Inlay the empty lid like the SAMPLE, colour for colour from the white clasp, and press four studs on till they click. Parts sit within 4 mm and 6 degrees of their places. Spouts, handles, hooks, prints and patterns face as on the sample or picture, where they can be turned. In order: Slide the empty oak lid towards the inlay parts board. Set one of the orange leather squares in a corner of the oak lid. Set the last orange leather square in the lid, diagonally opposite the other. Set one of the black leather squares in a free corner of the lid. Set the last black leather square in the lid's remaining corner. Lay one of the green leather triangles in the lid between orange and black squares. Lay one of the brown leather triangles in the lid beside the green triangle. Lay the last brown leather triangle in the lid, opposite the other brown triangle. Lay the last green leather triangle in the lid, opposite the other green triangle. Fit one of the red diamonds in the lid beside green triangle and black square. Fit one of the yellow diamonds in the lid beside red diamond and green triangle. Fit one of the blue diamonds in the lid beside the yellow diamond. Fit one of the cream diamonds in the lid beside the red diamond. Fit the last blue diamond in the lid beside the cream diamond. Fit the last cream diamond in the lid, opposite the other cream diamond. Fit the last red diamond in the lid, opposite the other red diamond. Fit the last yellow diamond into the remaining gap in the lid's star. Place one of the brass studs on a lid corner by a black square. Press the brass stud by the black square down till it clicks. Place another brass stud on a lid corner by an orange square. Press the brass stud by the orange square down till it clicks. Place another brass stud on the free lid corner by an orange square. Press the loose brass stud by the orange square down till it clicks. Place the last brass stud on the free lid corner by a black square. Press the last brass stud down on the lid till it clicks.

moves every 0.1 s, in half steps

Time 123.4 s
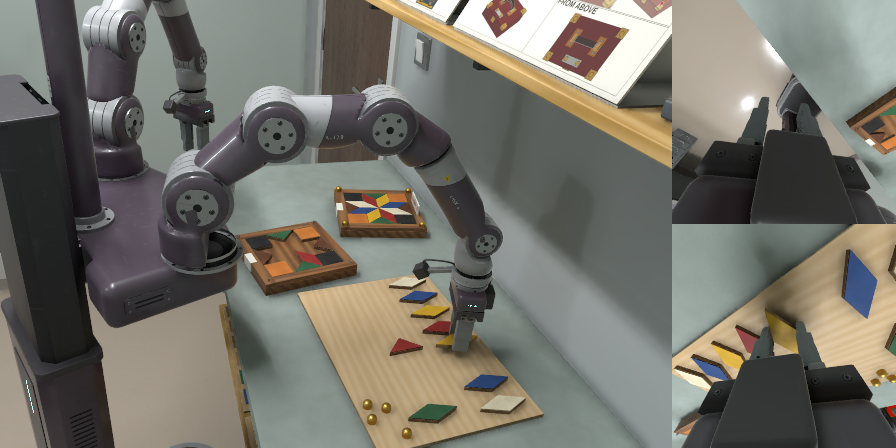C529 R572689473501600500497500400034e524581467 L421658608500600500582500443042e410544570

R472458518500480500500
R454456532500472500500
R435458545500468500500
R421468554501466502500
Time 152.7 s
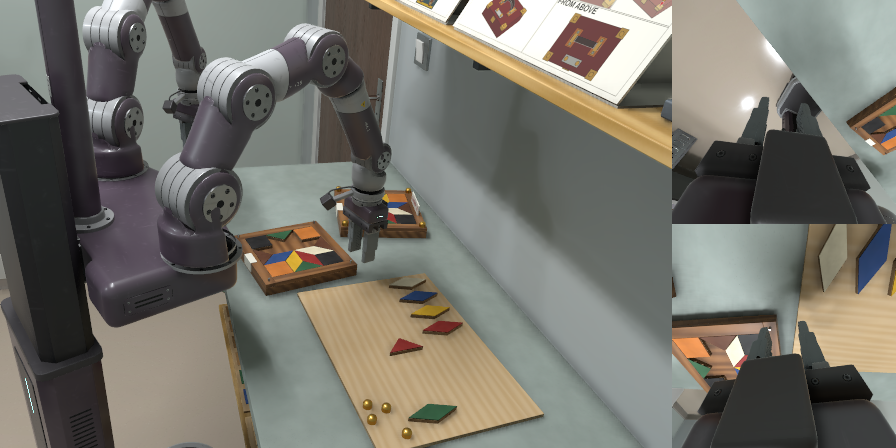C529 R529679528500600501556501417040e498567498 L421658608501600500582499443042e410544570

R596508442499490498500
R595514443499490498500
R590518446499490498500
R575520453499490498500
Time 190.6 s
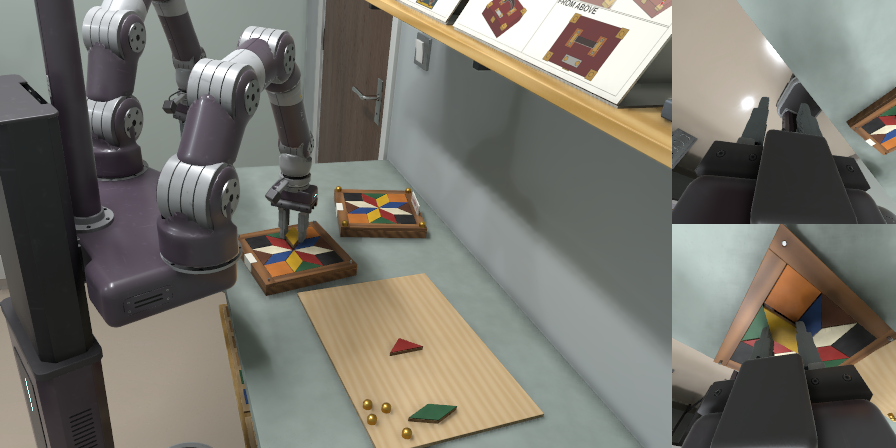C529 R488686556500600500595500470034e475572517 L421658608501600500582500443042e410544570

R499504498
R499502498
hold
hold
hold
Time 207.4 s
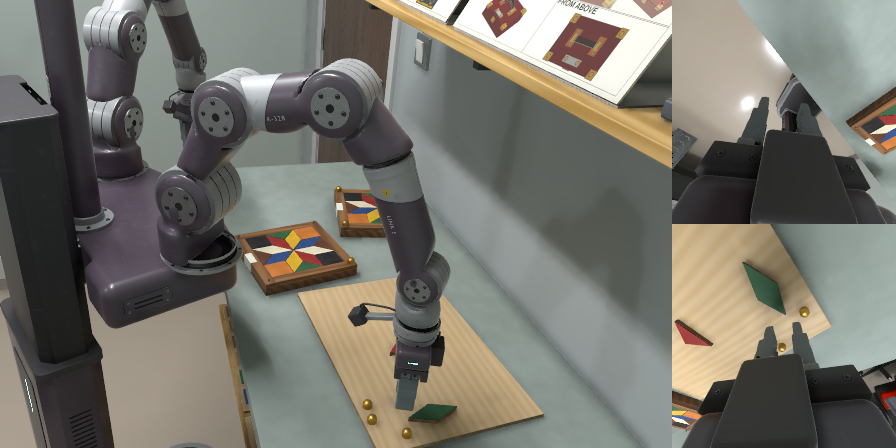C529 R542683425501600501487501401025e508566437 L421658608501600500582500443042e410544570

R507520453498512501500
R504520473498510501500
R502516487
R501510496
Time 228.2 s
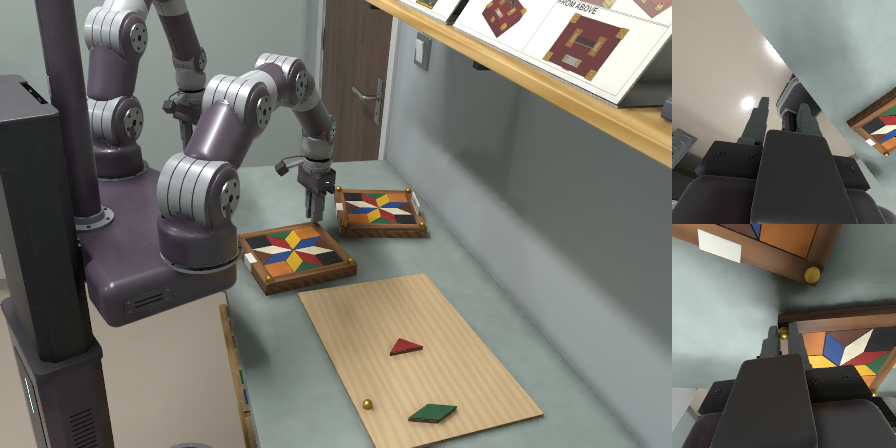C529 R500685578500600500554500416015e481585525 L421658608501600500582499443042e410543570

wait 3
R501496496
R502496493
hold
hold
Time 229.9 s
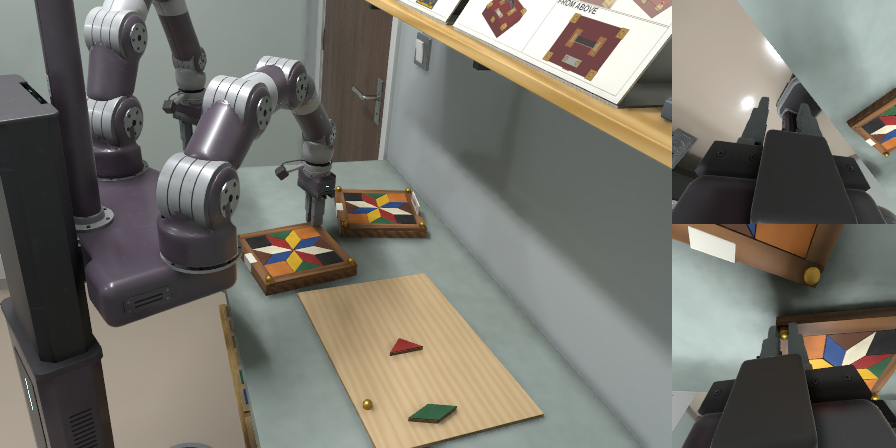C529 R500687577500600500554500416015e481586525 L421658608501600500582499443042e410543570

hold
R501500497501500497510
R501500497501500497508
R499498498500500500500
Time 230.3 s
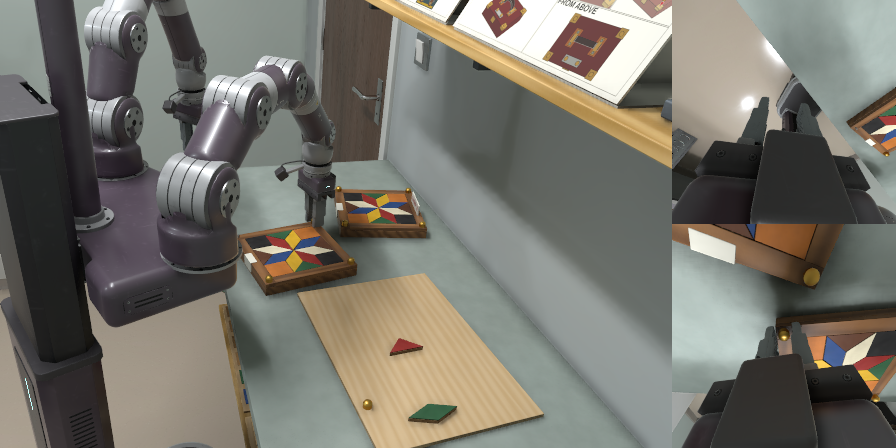C529 R500687577501600501554500416023e481586525 L421658608501600500582500443042e410543570

hold
R499492498
R499484498
R499478496
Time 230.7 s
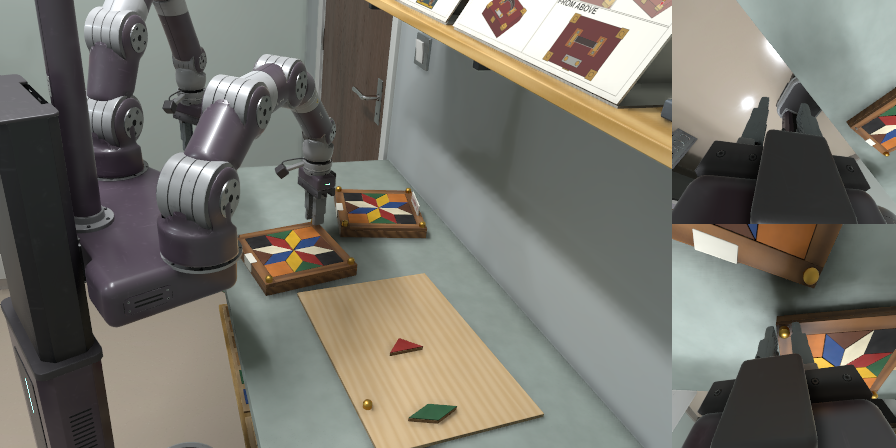C529 R500685577501600501554500416023e481586525 L421658608501600500582499443042e410543570

R499480496
R499486496
hold
hold
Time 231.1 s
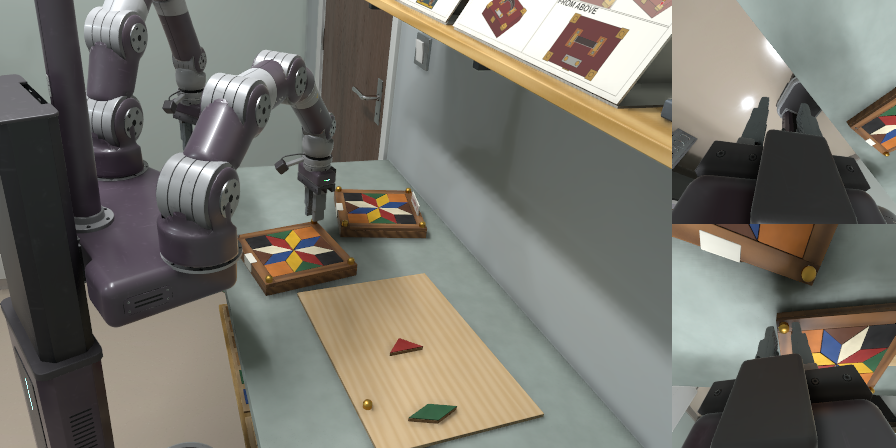C529 R500683577501600500554500416023e480583524 L421658608501600500582499443042e410543570

R499498498500500500477
hold
hold
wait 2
R501504497
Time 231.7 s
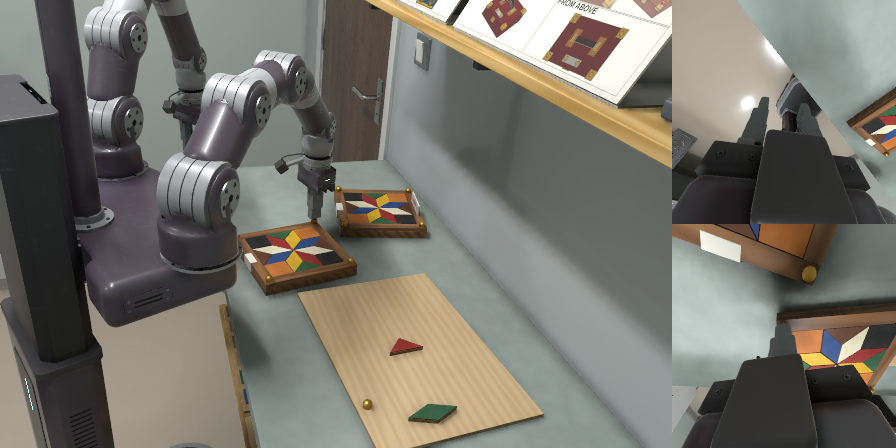C529 R500683577501600500554500416000e480584525 L421658608501600500582499443042e410543570

R501508497
R499510496
R499510496
R499522496
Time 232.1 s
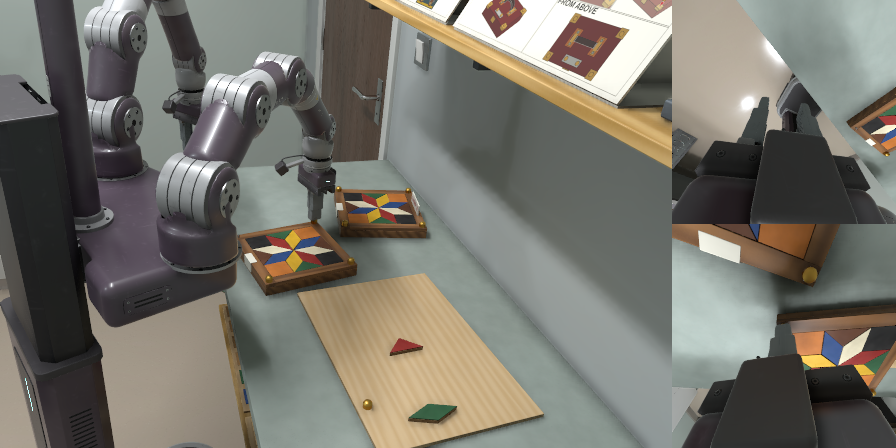C529 R500684578501600501554500416000e481584525 L421658608501600500582500443042e410543570

R499530496
R498532494
hold
hold
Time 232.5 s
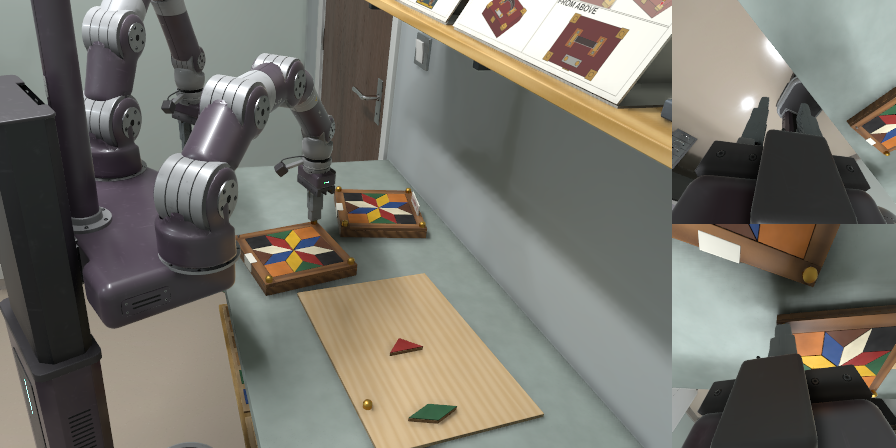C529 R500684577501600501554500416000e481585525 L421658608501600500582500443042e410543570

R499514496
R499500496
R499488496
R500480494
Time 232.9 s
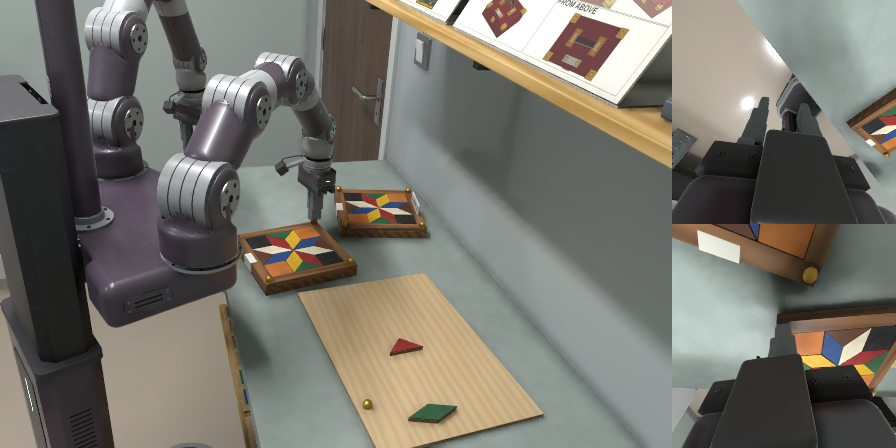C529 R500684578501600500554500416000e481584525 L421659609500600500582499443042e410543570

R502474480
R507474466502502499525
R514484442500504500500
R520494423500506500500
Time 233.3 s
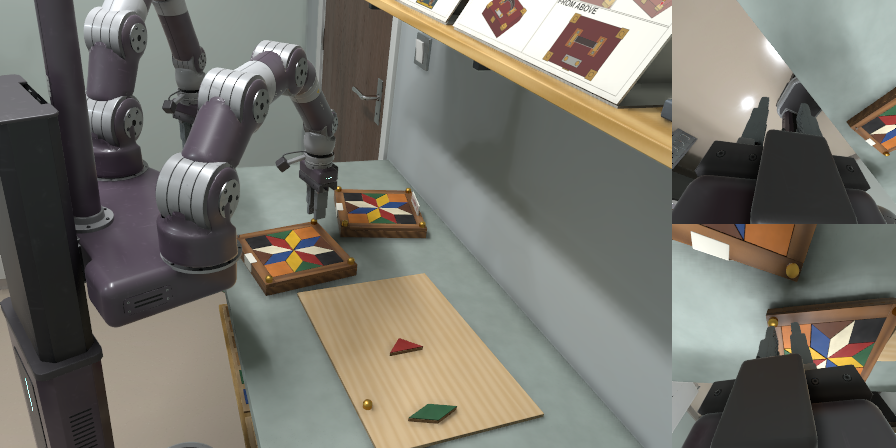C529 R502679571501600501553500415025e481577520 L421658608501600500582499443042e410543570

R525498405500506500500
R527498394500506500500
R528498389498504501500
R528500389498504501500
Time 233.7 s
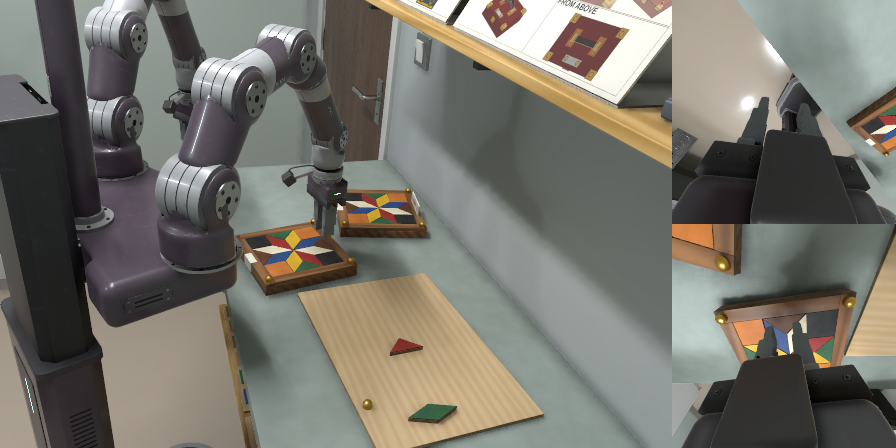C529 R507679551501600501550501413025e485568510 L421658608501600500582499443042e410543570

R530500389498506501500
R530500389
R530498389497504499500
R530498389497504499500
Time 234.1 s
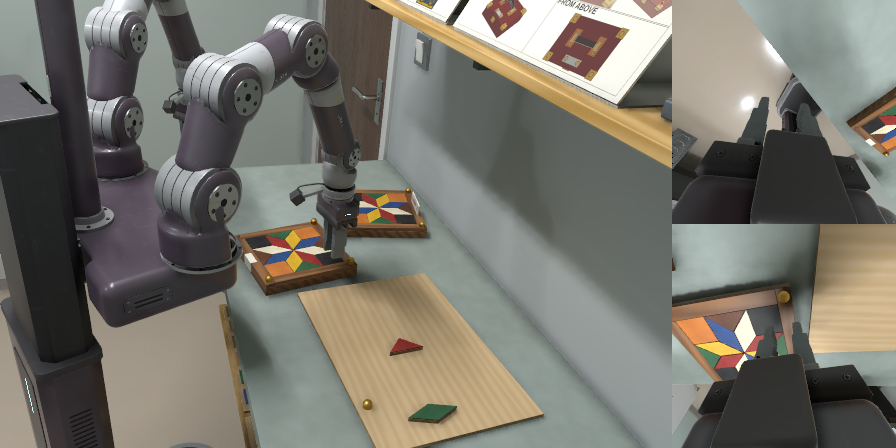C529 R513679528501600501547501412025e489563498 L421658608501600500582499443042e410543570

R530500390498506501500
R532500390500506500500
R532500390
R532498390497504499500
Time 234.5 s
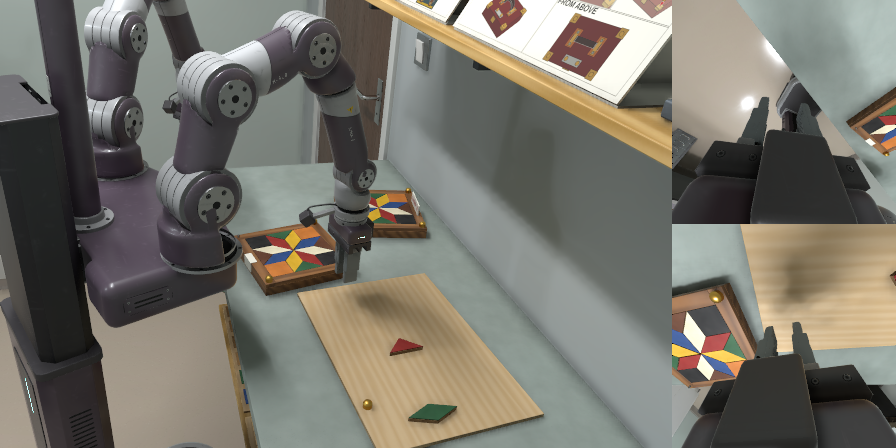C529 R519679506500600502544501410025e494559486 L421658608501600500582499443042e410543570

R532500390497506499500
R532500390497506499500
R532500390498504501500
R530498390498504501500
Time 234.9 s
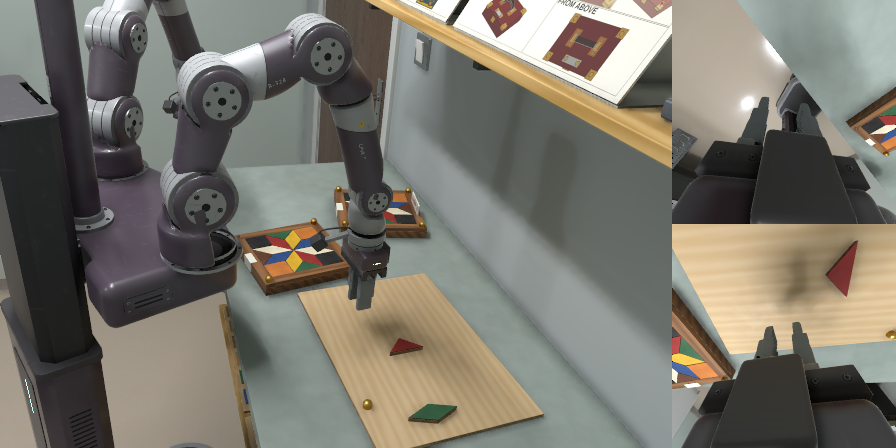C529 R526679483500600501540501409025e499558473 L421658608501600500582499443042e410543570

R528498389497506499500
R522498389
R513500388497504499500
R506500386497504499500
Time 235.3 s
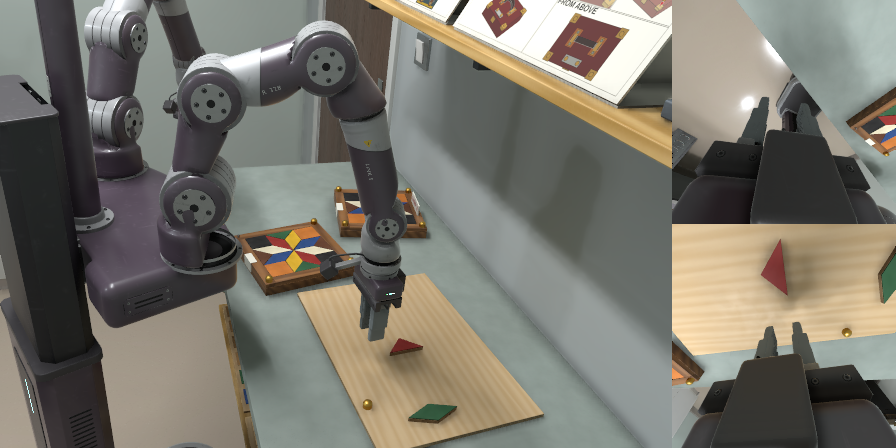C529 R530679461500600501537501407025e501558459 L421658608501600500582499443042e410543570

R500500388497506499500
R496502394498506501500
R493510411498504501500
R493518430497504499500
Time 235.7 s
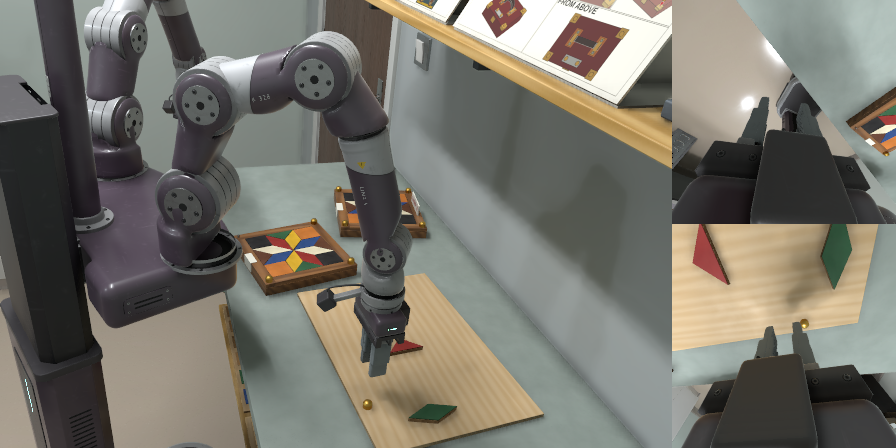C529 R529680440500600501534501406025e501559446 L421658608501600500582499443042e410543570

R495520455497504499500
R499520473
R500516487498502501500
R500510494
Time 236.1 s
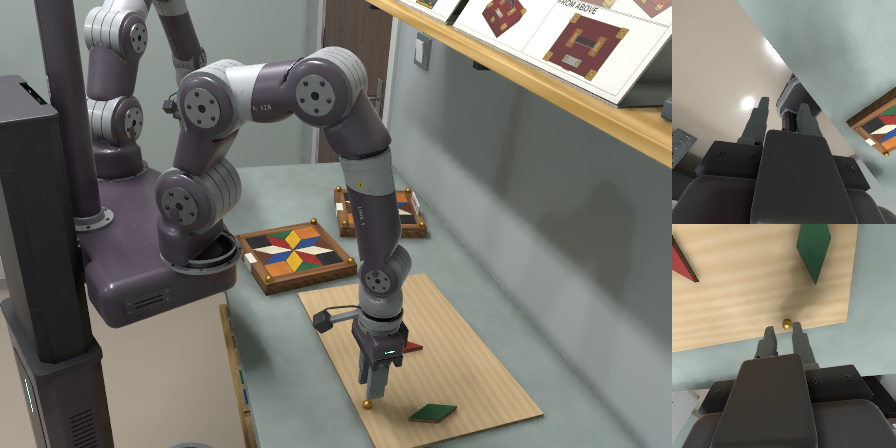C529 R529685433501600501532501405025e503562441 L421658608500600500582500443042e410543570

R499504498
hold
hold
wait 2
R498500501
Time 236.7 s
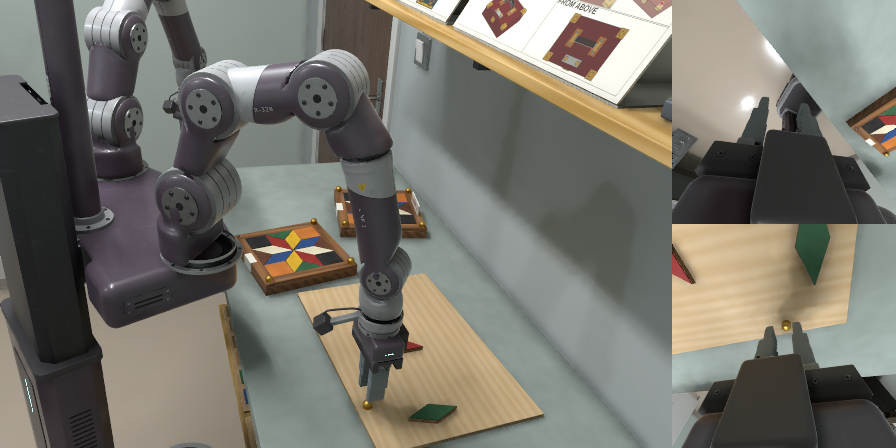C529 R529685433501600500531500405025e504563441 L421658608500600500582500443042e410543570

hold
hold
R498498501
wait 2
R497500497
R496502493
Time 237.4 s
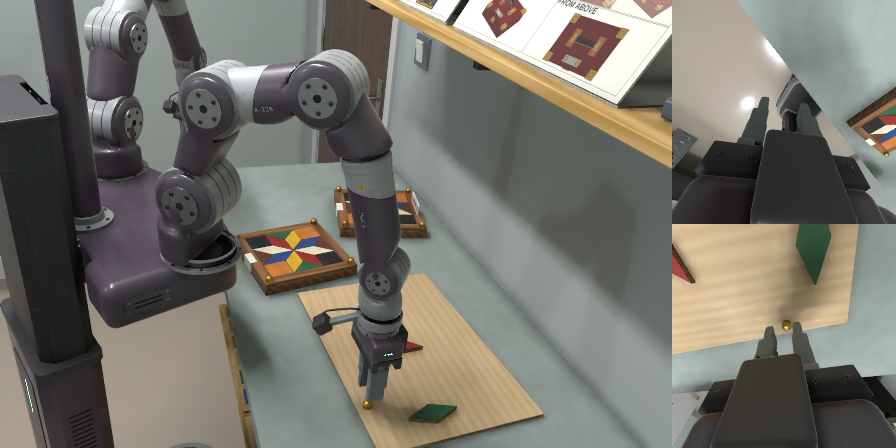C529 R528686433501600500531500405025e504563441 L421658608500600500582500443042e410543570

R493504492
R496508495
R497510499
R498510501
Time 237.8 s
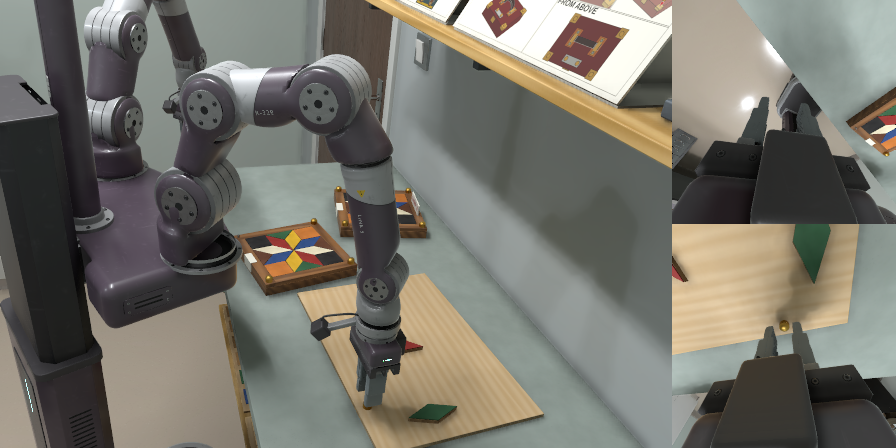C529 R528688432501600500531500405025e504564440 L421658608500600500582500443042e410543570

R498510501
R500510500
R499510498
R497510499
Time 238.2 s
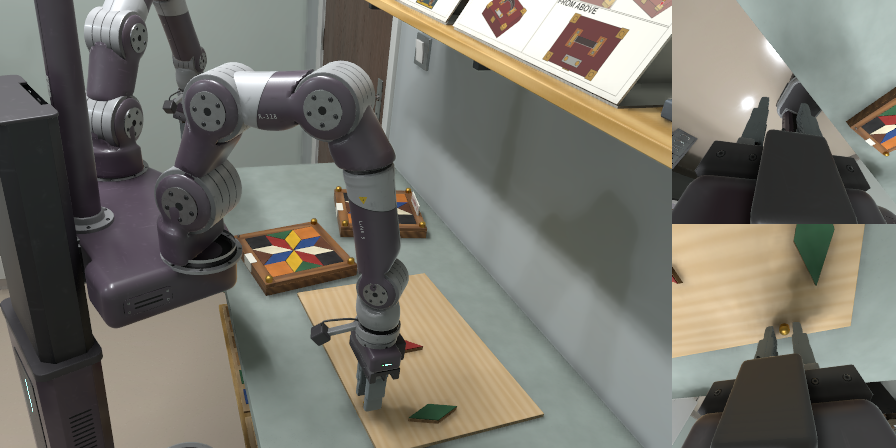C529 R528690432501600500532500405025e505566440 L421658608500600500582500443042e410543570

R497512499
R498510501
R500508500
R500506500
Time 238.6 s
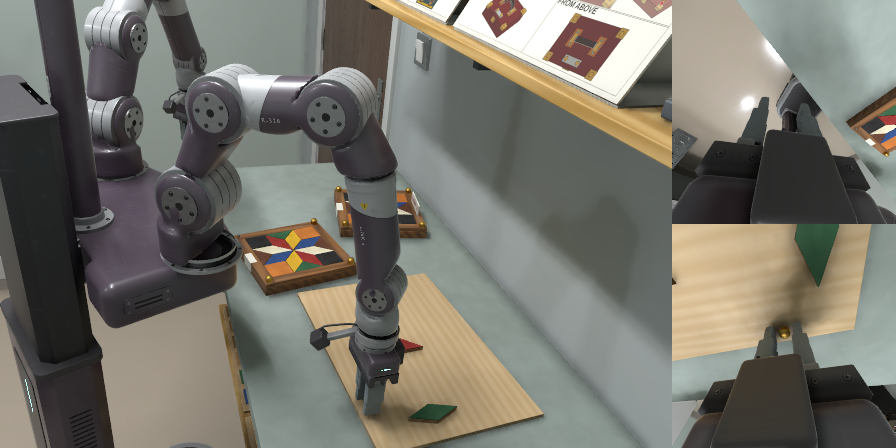C529 R528692432500600500531500405025e507568439 L421658608500600500582500443042e410543570

hold
hold
R497498499500500500484
hold
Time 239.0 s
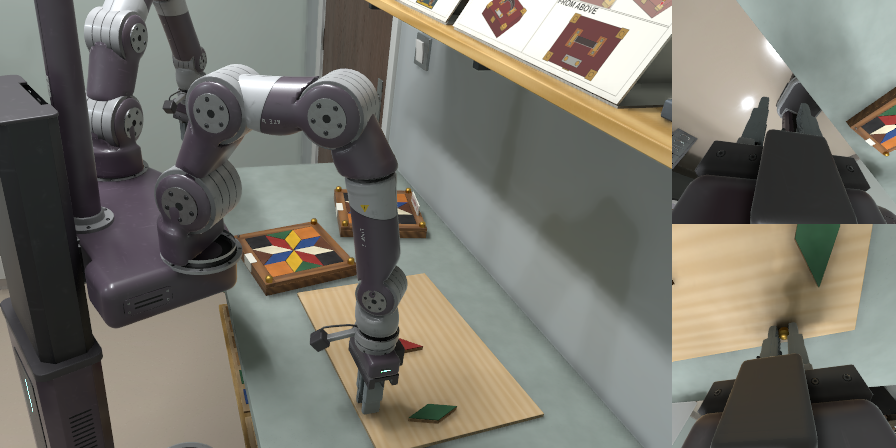C529 R528693432500600500531500405015e507569439 L421658608500600500582500443042e410543570

hold
R500500500
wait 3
R500498500
R500488500
R499476503499498498500
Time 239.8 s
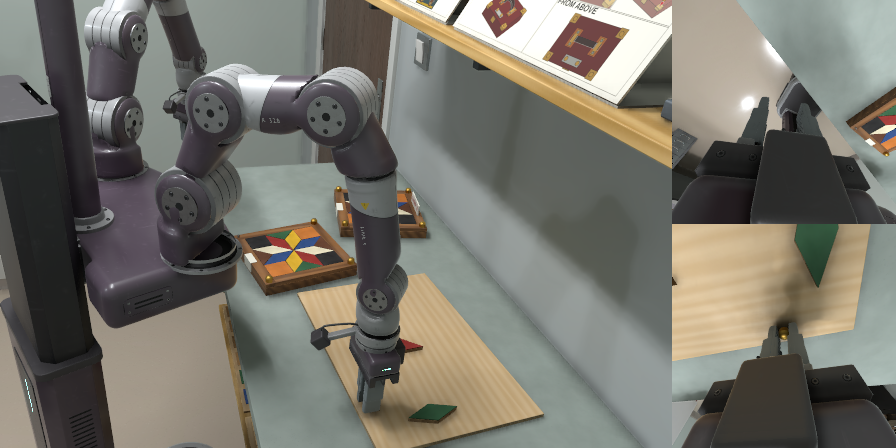C529 R528691432501600500532500405015e507568439 L421658608500600500582500443042e410543570

R498464513499494498500
R502458531500490500500
R506456555501484502500
R510458579501482502500
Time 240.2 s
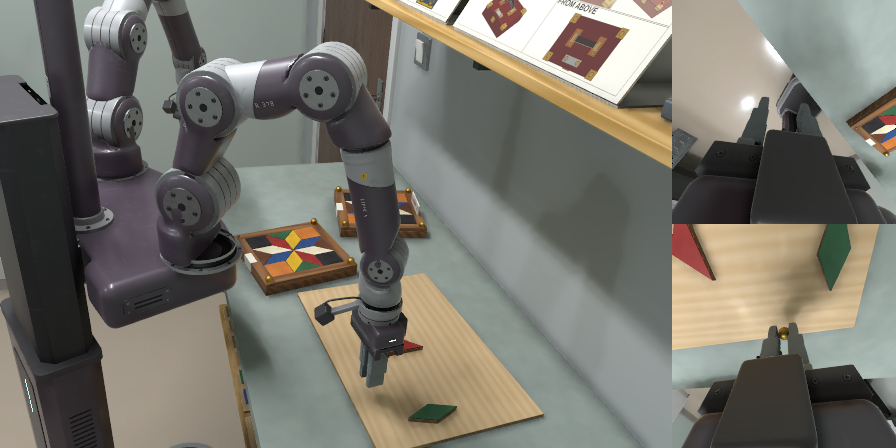C529 R529683441501600499540499408015e503562445 L421658608500600500582500443042e410543570

R510468598500480500500
R507480609502480499500
R499492614503480501500
R490496615503482501500
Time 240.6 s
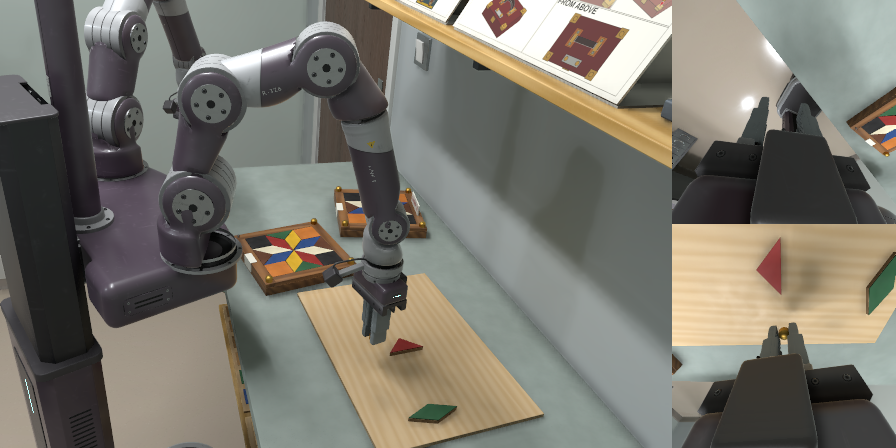C529 R530679463501600499552499415015e502558459 L421658608500600500582500443042e410543570

R482498614503482501500
R475498612502480499500
R464500611504480499500
R456500608504480501500e467504560 Le501500502
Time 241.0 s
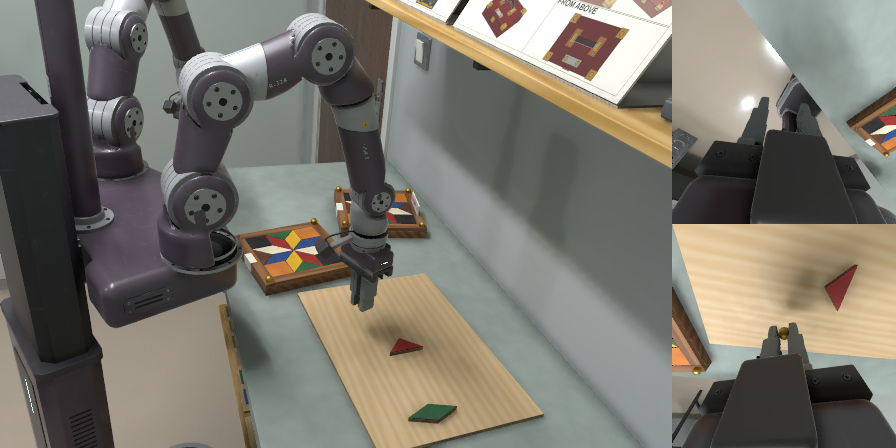C529 R525679487501600499563498423015e499558474 L421658608500600500582500443042e410543570

R446500603503480501500
R438498597503480501500
R430498591503480501500
R424500587503482501500
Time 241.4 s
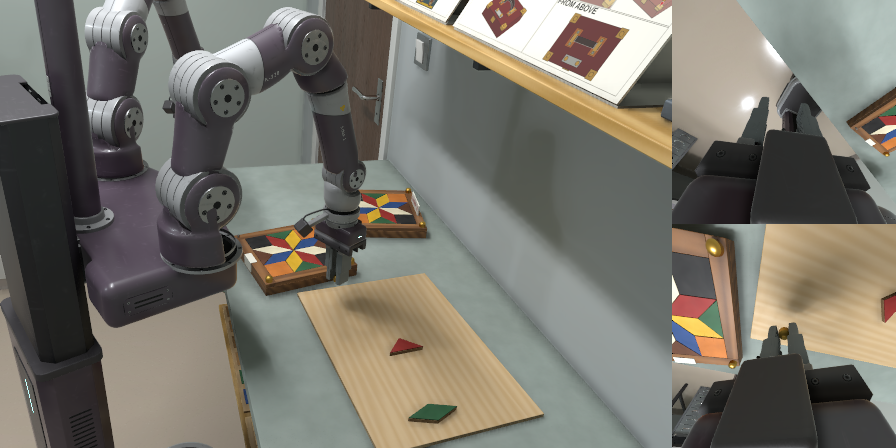C529 R514679505502600499573498431015e491558486 L421658608500600500582500443042e410543570

R418500581503482501500
R412500578503480501500
R409498575501480504500
R409500573501480504500
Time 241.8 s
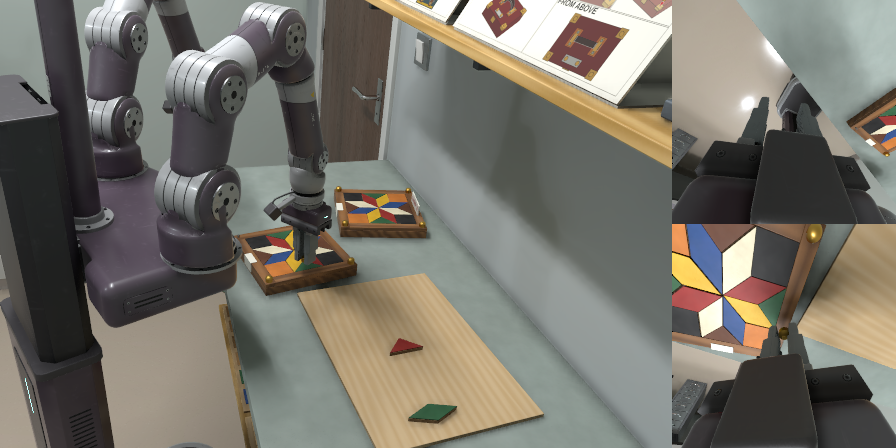C529 R494679524501600500582499443015e480559496 L421658608500600500582500443042e410543570

R409500573501480502500
R411500573503480501500
R408500571503482501500
R409498573503482503500
